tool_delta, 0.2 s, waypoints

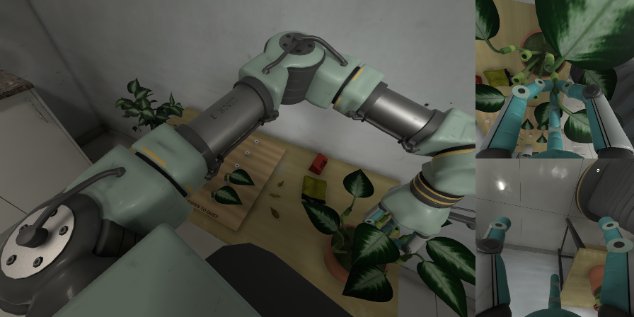R 474 500 -182, 0 100 0, -65 0 76, 142, tips 0 -82 147, 71 41 147, -71 41 147. L 313 428 181, -1 100 -3, 12 -3 -99, 7, tips 0 12 146, 9 -5 146, -10 -6 146. Base. Head 40 46. Camera 700, 0 72 69, 100 0 0

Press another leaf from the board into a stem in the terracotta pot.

R500500500 L501500504500500500493t500489494i489506494m511509493
